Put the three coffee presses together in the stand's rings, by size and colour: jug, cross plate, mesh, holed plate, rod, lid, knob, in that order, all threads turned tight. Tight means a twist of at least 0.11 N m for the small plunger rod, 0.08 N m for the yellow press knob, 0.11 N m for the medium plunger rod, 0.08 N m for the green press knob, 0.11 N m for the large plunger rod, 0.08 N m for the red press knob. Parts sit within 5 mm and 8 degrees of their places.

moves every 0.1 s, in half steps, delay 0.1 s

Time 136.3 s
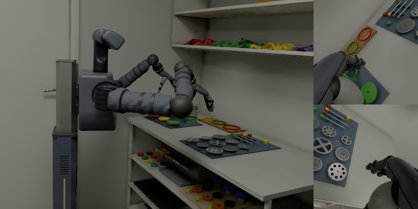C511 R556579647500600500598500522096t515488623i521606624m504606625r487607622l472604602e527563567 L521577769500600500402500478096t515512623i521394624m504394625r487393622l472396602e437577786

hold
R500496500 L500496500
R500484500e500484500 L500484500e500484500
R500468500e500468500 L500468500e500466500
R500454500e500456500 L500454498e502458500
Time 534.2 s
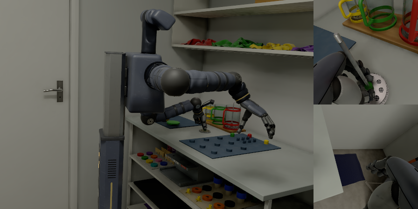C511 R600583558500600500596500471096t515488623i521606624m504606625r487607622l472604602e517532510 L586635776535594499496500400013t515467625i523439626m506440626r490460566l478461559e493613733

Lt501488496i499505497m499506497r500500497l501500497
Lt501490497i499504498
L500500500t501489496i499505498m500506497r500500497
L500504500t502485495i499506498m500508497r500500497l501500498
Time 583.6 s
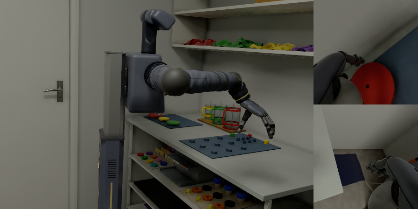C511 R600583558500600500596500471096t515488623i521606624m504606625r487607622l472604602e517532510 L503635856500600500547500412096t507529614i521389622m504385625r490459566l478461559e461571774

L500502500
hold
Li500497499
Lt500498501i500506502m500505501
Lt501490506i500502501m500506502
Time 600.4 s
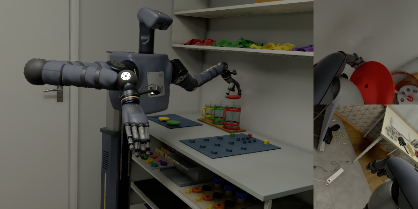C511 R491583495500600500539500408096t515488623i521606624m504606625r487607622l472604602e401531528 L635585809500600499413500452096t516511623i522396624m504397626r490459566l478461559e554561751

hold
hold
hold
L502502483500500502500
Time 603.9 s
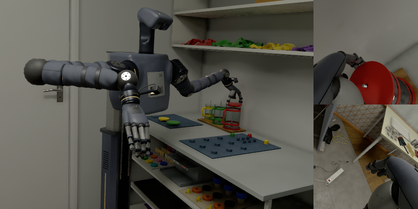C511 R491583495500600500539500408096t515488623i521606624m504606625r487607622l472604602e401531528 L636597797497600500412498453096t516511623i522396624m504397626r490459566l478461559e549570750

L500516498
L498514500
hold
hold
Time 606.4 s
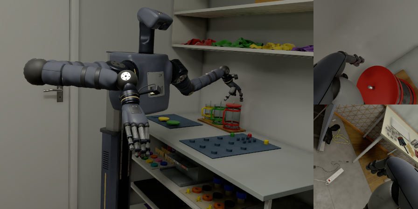C511 R491583495500600500539500408096t515488623i521606624m504606625r487607622l472604602e401531528 L636590797498600500412498453096t513530615i522388622m504385624r490459566l478461559e550568750

hold
B500500499
B500500491
B500500477
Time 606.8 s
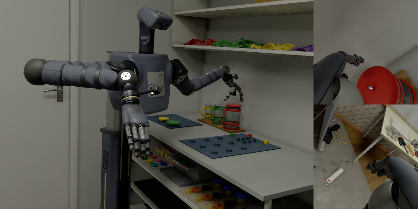C511 R491583495500600500539500408096t515488623i521606624m504606625r487607622l472604602e400531529 L636590797498600500412498453096t513530615i522388622m504385624r490459566l478461559e550568750

R498500499 L501500498 B500500461
L501498496500502500500 B500500448
L501498496 B500500438
R498500500 B500500432
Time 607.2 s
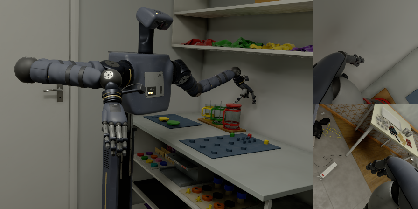C511 R471583495500600500527500404096t515488623i521606624m504606625r487607622l472604602e389531537 L654591775498600500406498465096t513530615i522388622m504385624r490459566l478461559e561568742

R498500500 B500500430
R498500500 L500500500 B500500433
B500500440
B500500450
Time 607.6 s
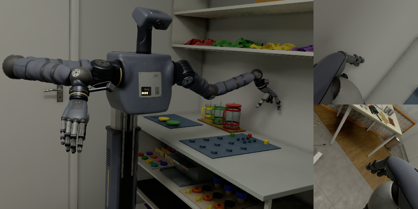C511 R441583499500600500506500400096t515488623i521606624m504606625r487607622l472604602e369531559 L678591736498600501401498486096t513530615i522388622m504385624r490459566l478461559e580568723

B500500463
R502500500 L499500504 B500500479
B497500493
R504498499 L499502504 B487500500
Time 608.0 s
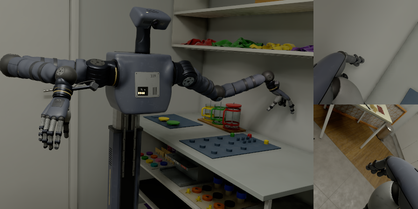C511 R427583503500600500497500400096t515488623i521606624m504606625r487607622l472604602e359531572 L686590716498600501400498495096t513530615i522388622m504385624r490459566l478461559e588568710

B472500501
B458500501
B450500501
B450500501
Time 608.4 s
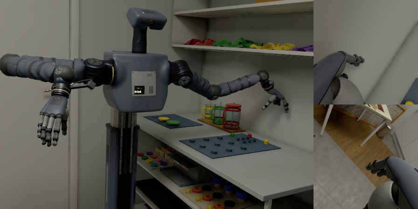C511 R421583515500600501497501400096t515488623i521606624m504606625r487607622l472604602e355531581 L680591729498600501400498495096t513530615i522388622m504385624r490459566l478461559e583568720

B456500500
B469500500
B485500500
B497500504
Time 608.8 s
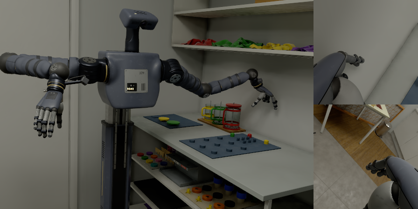C511 R413582531500600500497500400096t515488623i521606624m504606625r487607622l472604602e346531598 L671591745498600500400498495096t513530615i522388622m504385624r490459566l478461559e574568737

B501500513
B501500524
R501500504 L497500507500498500500 B500500535
B500500544
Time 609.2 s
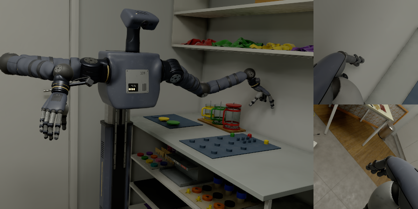C511 R421583527500600500502500400096t515488623i521606624m504606625r487607622l472604602e348531594 L668590754498600501401498490096t513530615i522388622m504385624r490459566l478461559e571568741

B500500553
R503500497 L500500500 B500500560
L500500500 B500500567
B500500572
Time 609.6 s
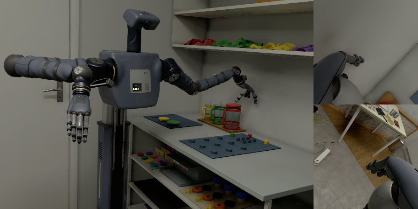C511 R445583522500600500518500402096t515488623i521606624m504606625r487607622l472604602e361532577 L650590788498600500404498473096t513530615i522388622m504385624r490459566l478461559e559568757

B500500575
L499500502 B500500578
B500500579
B500500579
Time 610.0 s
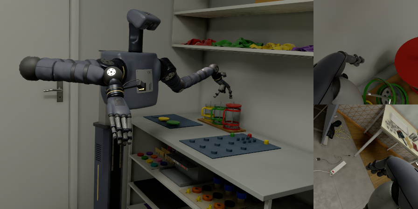C511 R480583522500600500541500409096t515488623i521606624m504606625r487607622l472604602e385532556 L618591828498600500413498451096t513530615i522388622m504385624r490459566l478461559e536568776

R500500500 L500500500 B500500576
B500500573
B500500567
B500500561
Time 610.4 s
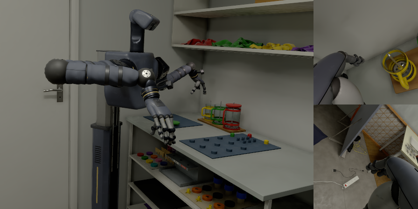C511 R513583530500600500560500420096t515488623i521606624m504606625r487607622l472604602e414532541 L578591859498600499426498433096t513530615i522388622m504385624r490459566l478461559e510568790

B500500554
L501498498 B500500546
R498500499 B500500536
L502500500 B500500525
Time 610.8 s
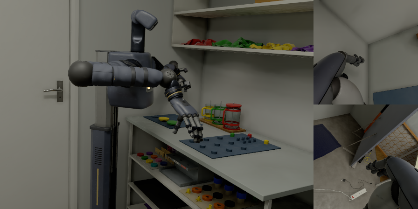C511 R534583539500600500572500431096t515488623i521606624m504606625r487607622l472604602e436532534 L547591874498600499437498422096t513530615i522388622m504385624r490459566l478461559e489568796

L504500499 B500500515
R498502499 L505500497
hold
R500500498
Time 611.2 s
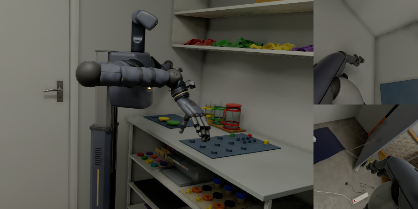C511 R539583542499600500575500433096t515488623i521606624m504606625r487607622l472604602e443531533 L540591877498600499441498420096t513530615i522388622m504385624r490459566l478461559e482568798

hold
L498500500
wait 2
L491514481t501492505i502505502m502510501
L480530460500498500500t502481509i502507503
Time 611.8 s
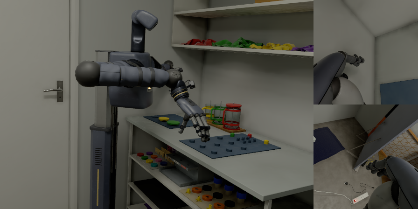C511 R539583542500600500575500433096t515488623i521606624m504606625r487607622l472604602e443531533 L540591877498600499440498420096t513530615i522388622m504385624r490459566l478461559e483568798

L469546439500496498500t502478509i501508503m502511501r500500499l501500499
L464556424500496498500t502489505i501502501m501502500r500501500l501500500
L458566411500496500500t501492503i500502501m500502501r500500499
L457570405500496500500t500498501i500502501m500503500r500500501
